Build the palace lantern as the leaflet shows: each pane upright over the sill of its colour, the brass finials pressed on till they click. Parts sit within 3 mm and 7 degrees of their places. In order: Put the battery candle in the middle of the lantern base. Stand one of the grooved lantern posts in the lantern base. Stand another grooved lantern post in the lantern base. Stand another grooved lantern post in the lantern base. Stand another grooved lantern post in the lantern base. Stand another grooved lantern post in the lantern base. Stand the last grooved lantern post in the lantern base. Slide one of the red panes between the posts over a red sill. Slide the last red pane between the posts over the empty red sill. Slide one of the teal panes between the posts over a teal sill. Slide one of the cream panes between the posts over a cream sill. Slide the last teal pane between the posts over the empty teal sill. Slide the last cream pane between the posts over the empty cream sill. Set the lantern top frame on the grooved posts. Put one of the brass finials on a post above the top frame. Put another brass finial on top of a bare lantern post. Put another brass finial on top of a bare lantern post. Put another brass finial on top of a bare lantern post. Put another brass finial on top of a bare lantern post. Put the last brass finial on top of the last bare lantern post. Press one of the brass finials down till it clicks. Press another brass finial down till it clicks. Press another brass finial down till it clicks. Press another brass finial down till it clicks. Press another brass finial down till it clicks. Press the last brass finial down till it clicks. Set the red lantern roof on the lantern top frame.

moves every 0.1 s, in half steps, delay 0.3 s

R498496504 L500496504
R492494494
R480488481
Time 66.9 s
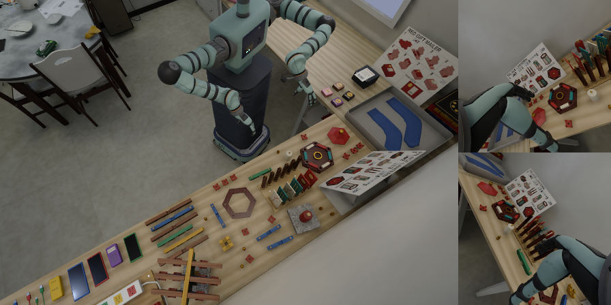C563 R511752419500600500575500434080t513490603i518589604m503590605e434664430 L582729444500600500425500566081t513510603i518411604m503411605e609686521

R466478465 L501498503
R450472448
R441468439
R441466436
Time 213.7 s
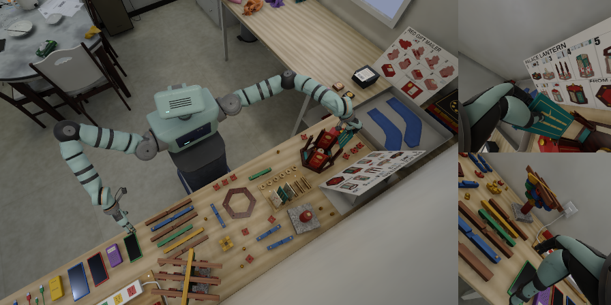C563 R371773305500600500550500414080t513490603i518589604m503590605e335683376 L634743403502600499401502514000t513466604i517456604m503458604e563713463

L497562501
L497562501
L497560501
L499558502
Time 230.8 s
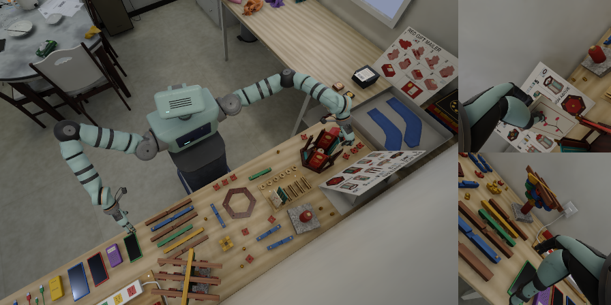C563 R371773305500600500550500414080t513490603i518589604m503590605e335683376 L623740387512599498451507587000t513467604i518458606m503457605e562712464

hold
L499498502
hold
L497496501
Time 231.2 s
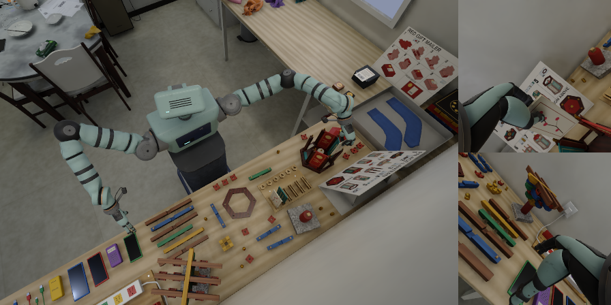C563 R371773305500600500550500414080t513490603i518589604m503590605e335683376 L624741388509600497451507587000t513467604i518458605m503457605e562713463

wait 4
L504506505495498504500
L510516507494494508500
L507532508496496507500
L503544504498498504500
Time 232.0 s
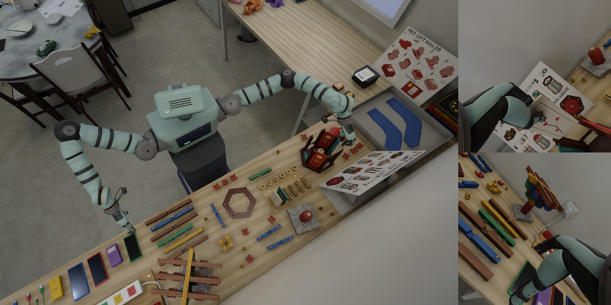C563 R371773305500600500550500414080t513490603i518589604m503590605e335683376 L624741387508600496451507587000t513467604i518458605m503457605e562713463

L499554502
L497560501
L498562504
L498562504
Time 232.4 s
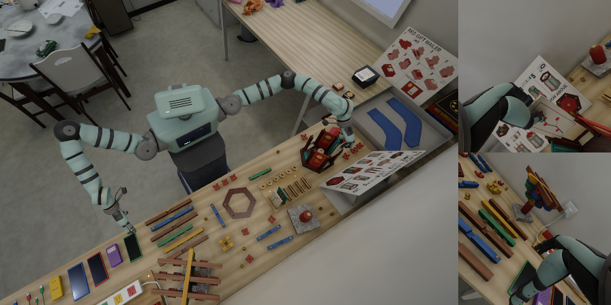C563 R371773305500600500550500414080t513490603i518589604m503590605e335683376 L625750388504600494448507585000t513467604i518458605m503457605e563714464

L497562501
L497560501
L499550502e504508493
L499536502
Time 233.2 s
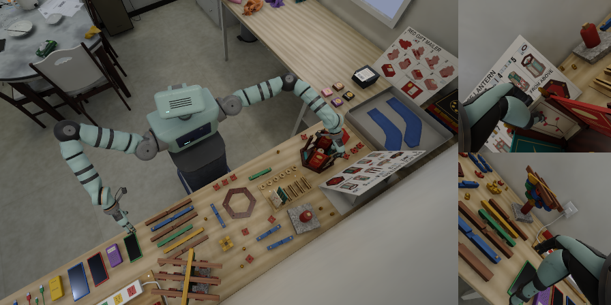C563 R371773305500600500550500414080t513490603i518589604m503590605e335683376 L625775388504600494448507585000t513467604i518458605m503457605e564719464

hold
hold
hold
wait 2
Lt503477489i498517491m501508495
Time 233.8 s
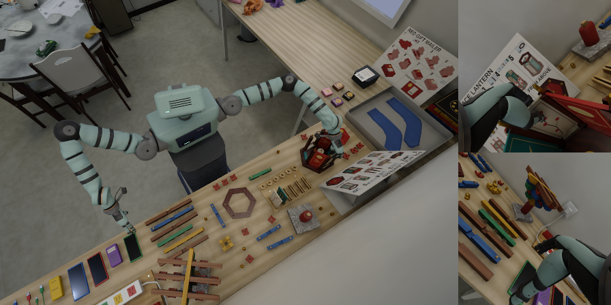C563 R371773305500600500550500414080t513490603i518589604m503590605e335683376 L625777388504600494448507585000t513467604i518458606m503457605e564720464

Lt499500500i500501500m500501500
Lt500501500i500499500m500499500
Lt500501500i500498500m500498500
L499498502t500501499i500498499m500498499
Lt500501499i500494501m500497500
Lt500505499i500488499m499494500
Lt500505500i500486498
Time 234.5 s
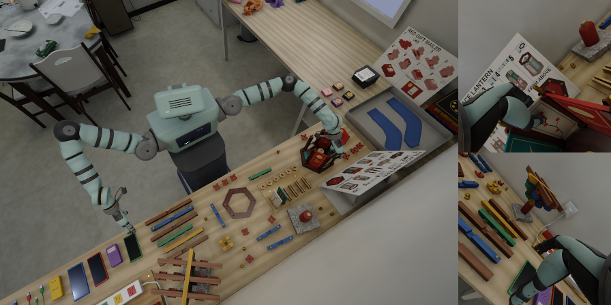C563 R371773305500600500550500414080t513490603i518589604m503590605e335683376 L625777388504600494448507585002t513471605i518457606m504455605e564720464

Lt500502500i500493498m500496500
Li500498500
Li500502501
hold
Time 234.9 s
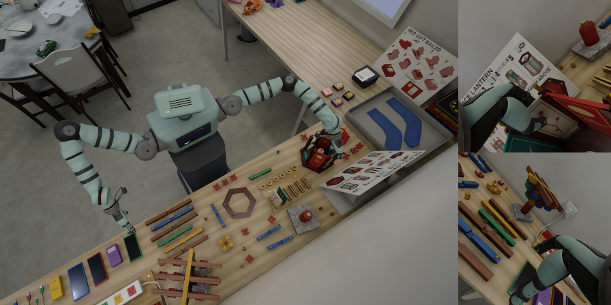C563 R371773305500600500550500414080t513490603i518589604m503590605e335683376 L625777388504600494448507585014t513475604i518447605m503449605e564720464

hold
L497470501t500503501i500497500m500496501
L497444501500502500500i500497500
L492428498500510500500m500497500
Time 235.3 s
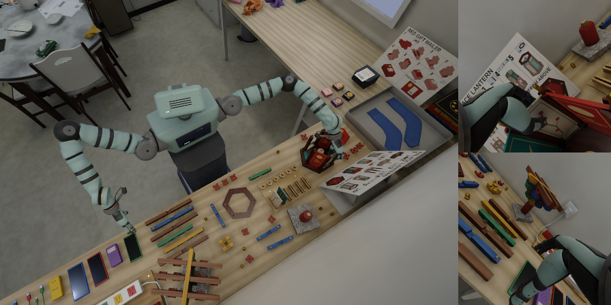C563 R371773305500600500550500414080t513490603i518589604m503590605e335683376 L625777388504600494448507585014t513474604i518447605m504448605e564720464

L488420494500520500500t500501500
L476430485503530499500
L463448476503536499500
L451464468502536501500
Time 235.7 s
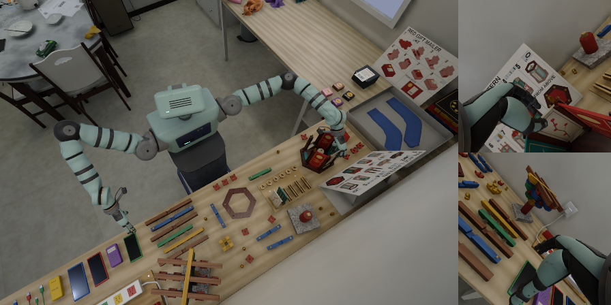C563 R371773305500600500550500414080t513490603i518589604m503590605e335683376 L624763388504600494455507589020t513477605i518445605m504445605e563717464

L443476462502536501500
L440484460500536500500
L437490461500536500500
L437496461502538501500
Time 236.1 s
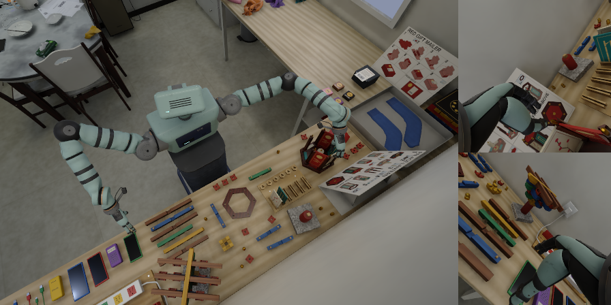C563 R371773305500600500550500414080t513490603i518589604m503590605e335683376 L616755382502600495477506597020t512477605i518444605m504444605e564716462

L438502459502536501500
L438506459502536501500
L440508460503536499500
L440512460500536500500e507510463
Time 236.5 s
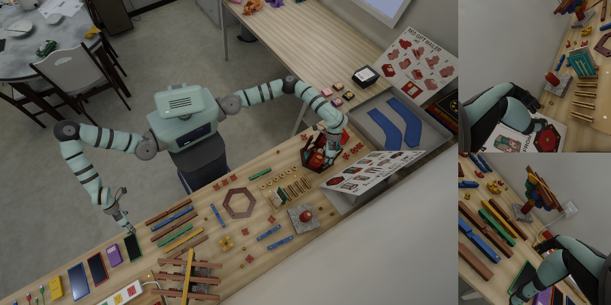C563 R371773305500600500550500414080t513490603i518589604m503590605e335683376 L602754373501600495506504600020t512477605i518444605m504444605e565718459

L439512462500536500500
L439514462502536501500
L440518460502536501500
L441520461502536501500
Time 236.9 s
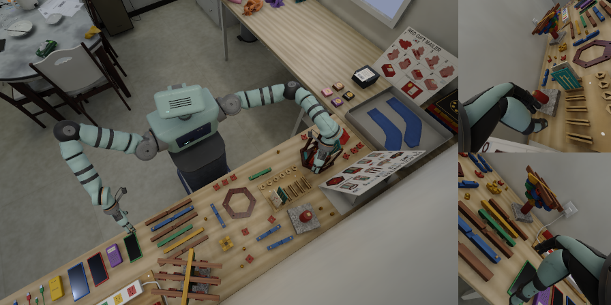C563 R371773305500600500550500414080t513490603i518589604m503590605e335683376 L589757363501600496533503594020t512477605i518444605m504444605e567720452

L440520463500536500500
L440520463501536498500
L442520464503536499500
L442524464502536501500
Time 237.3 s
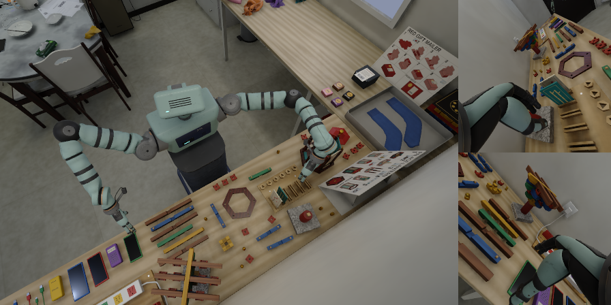C563 R371773305500600500550500414080t513490603i518589604m503590605e335682376 L575762354500600498558502581020t512477605i518444605m504444605e568725442

L445524463500536500500
L455518470500528500500
L467514481502520501500
L483506494500512500500
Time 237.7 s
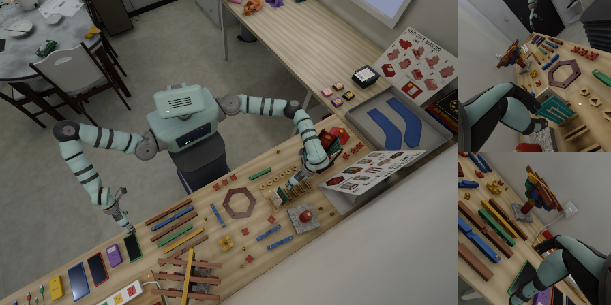C563 R371773305500600500550500414080t513490603i518589604m503590605e335682376 L562768346500600499579501562020t512477605i518444605m504444605e567730430

L496500500
L499498502
hold
hold
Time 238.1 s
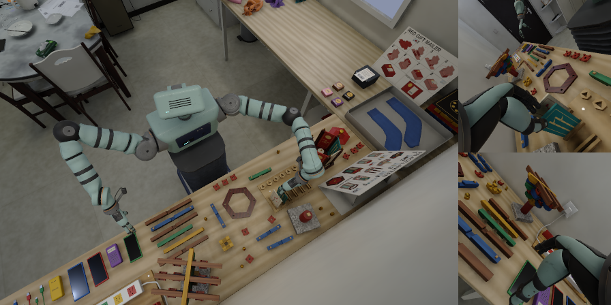C563 R371773305500600500550500414080t513490603i518589604m503590605e335682376 L556771342500600500587500550020t512477605i518444605m504444605e566733422

hold
hold
L501498503
hold
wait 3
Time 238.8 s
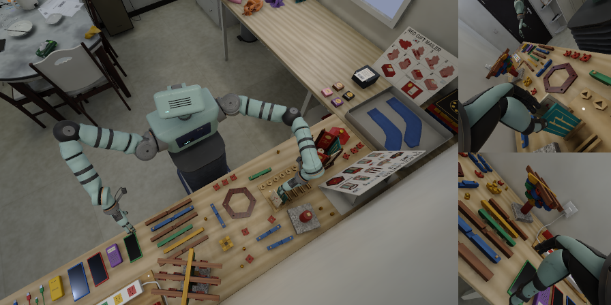C563 R371773305500600500550500414080t513490603i518589604m503590605e335683376 L557771341500600500586500550020t512477605i518444605m504444605e566733422

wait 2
L497514501e499500497
L496532500e500510496
L496542500
L497548501
L499538502
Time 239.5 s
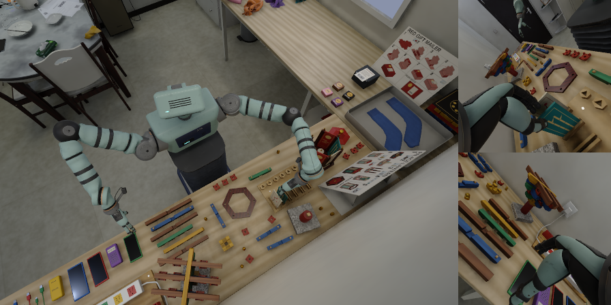C563 R371773305500600500550500414080t513490603i518589604m503590605e335682376 L556773341500600500586500550020t512477605i518444605m504444605e566733422

L500526504
L500512504
hold
hold
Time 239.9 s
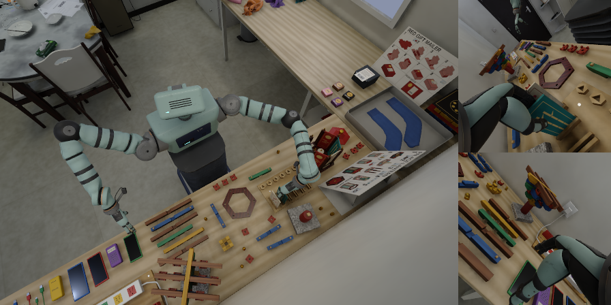C563 R371773305500600500550500414080t513490603i518589604m503590605e335683376 L556784341500600500586500550020t512477605i518444605m504444605e566739422

Lt500497500i500503500m500502500
Lt500494500i500506500m500505500
hold
Lt500495500i500506500m500505500
Lt500495500i500506500m500505500
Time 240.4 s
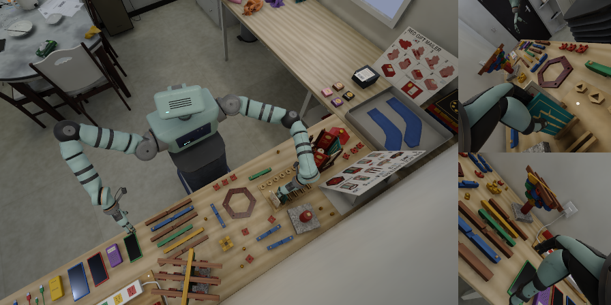C563 R371773305500600500550500414080t513490603i518589604m503590605e335683376 L556784341500600500586500550018t513476605i518446606m504445605e566739422

Lt500495500i500506500m500505500
Lt500495500i500506500m500505500
Lt500497500i500503500m500505500
Lt501491497i499507497m500502499
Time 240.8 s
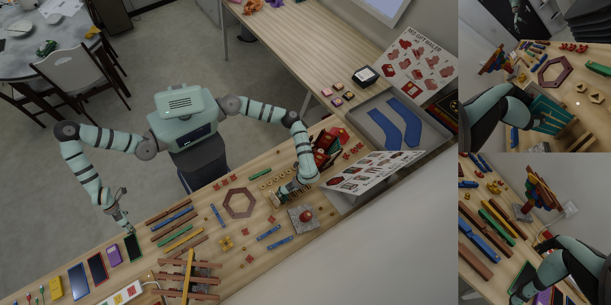C563 R371773305500600500550500414080t513490603i518589604m503590605e335683376 L556784341500600500586500550004t513469605i518453606m504452605e566739422

L499498502t503474487i498518491m500507495
Lt506461474i497527483m501512492
Lt507458469i497530480m501514491
Lt507459470
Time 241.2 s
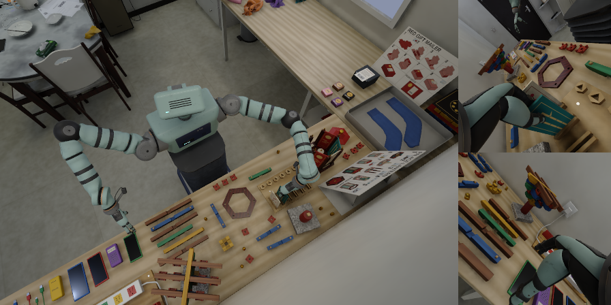C563 R371773305500600500550500414080t513490603i518589604m503590605e335683376 L556784341500600500586500550000t513468605i518456606m503455605e566739422

Li497530480m503514492
hold
Li497531480
hold
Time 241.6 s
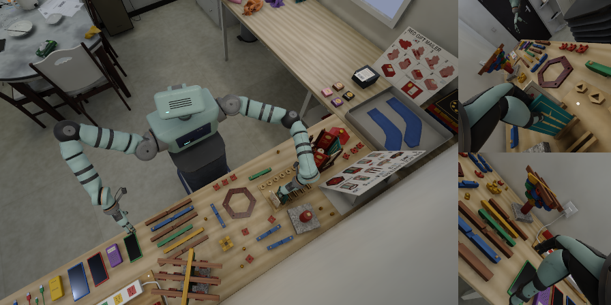C563 R371773305500600500550500414080t513490603i518589604m503590605e335683376 L556784341500600500586500550000t513466604i518456606m503455604e566739422

L499492502
L499470502
L500450504501498498500
L504446509501484498500
L507450513501470498500
L511454519501466498500
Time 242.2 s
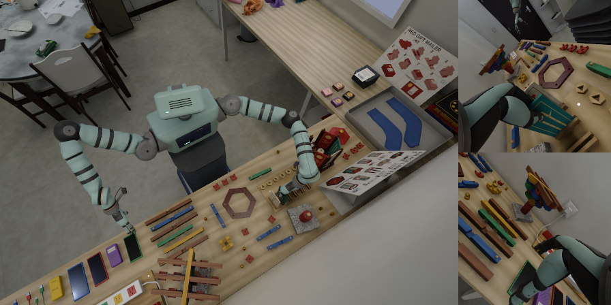C563 R371773305500600500550500414080t513490603i518589604m503590605e335683376 L556782341500600500586500550000t513465604i518456606m503455605e566738422

L515458523501464498500
L518462527500464500500
L517464529500464500500
L519462530499464497500
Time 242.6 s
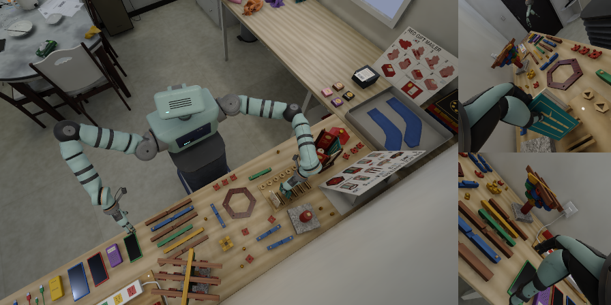C563 R371773305500600500550500414080t513490603i518589604m503590605e335683376 L558770344501600501573498568000t512465604i518456606m503455605e568730431

L519462530499464497500
L519464530501464498500
L519464528501464498500
L519462528499464497500
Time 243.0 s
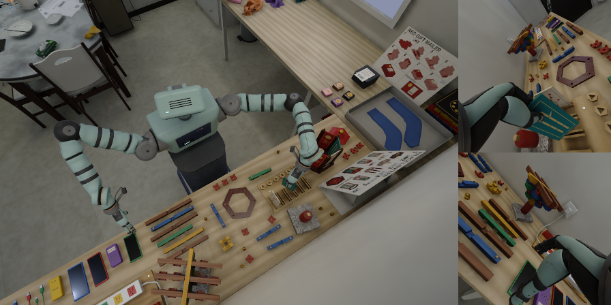C563 R371773305500600500550500414080t513490603i518589604m503590605e335683376 L562763349502600501554498584000t512465604i518456606m503455605e568725439

L519464530499464497500
L519464530499464497500
L519464530499466497500
L519464530501464498500
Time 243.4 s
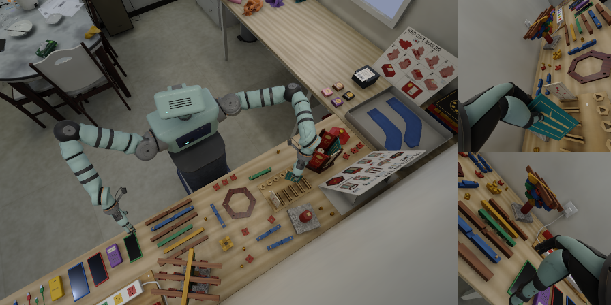C563 R371773305500600500550500414080t513490603i518589604m503590605e335683376 L566756356504600502528497596000t512465604i518456606m503455605e567719449

L519466530501464498500
L519464530499464497500
L519464532499464497500
L519466532499464497500
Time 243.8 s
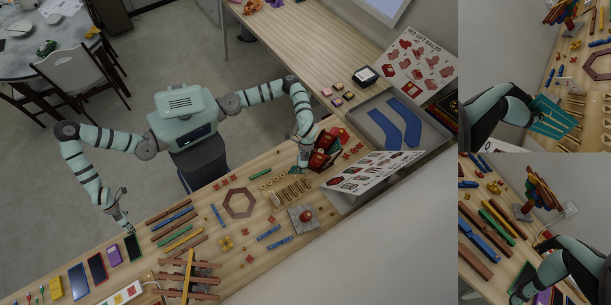C563 R371773305500600500550500414080t513490603i518589604m503590605e335683376 L571748362505600503500497600000t512465604i518456606m503455605e565714456

L520468531497464496500
L520466531497464496500
L519466532499464497500t507461472i497531479m502515491
L519468532500464496500
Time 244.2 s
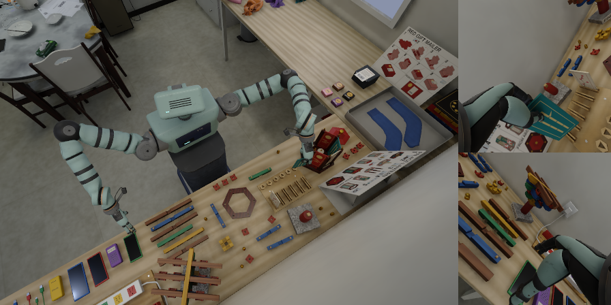C563 R371773305500600500550500414080t513490603i518589604m503590605e335683376 L576741369505600503472498596000t512465604i518456606m503455605e562710462

L520468531499466497500
L521470533499466497500
L521470533497464496500
L521474533498464495500
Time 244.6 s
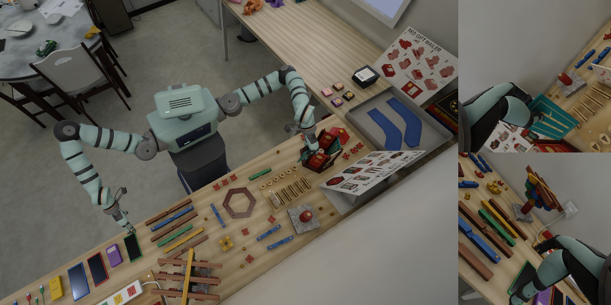C563 R371773305500600500550500414080t513490603i518589604m503590605e335683376 L580735375507600503447501585000t512465604i518456606m503455605e560708466

L522480536500464496500
L524486537497464496500
L524492537497464496500
L525498540497464496500
